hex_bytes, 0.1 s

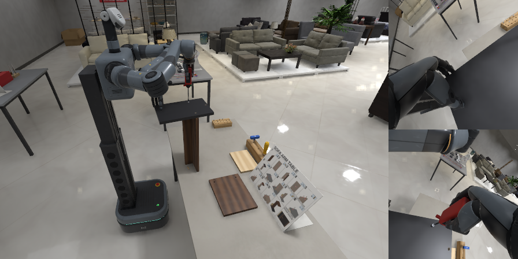R -50 418 1226, -1 100 0, 2 0 100, 35, tips 15 21 123, 26 72 124, 6 74 124, -14 66 121. L -234 594 1164, 8 97 -22, 30 -23 -92, 73, tips 16 -2 124, 28 -91 124, 6 -91 124, -17 -91 121. Base. Camera 1799, -1 56 83, 100 1 0

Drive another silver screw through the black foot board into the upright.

8037FF80C800800800C9B8008008008008008008008008008008008008008008008008008003D6800800800800800800800800800800800800800800800
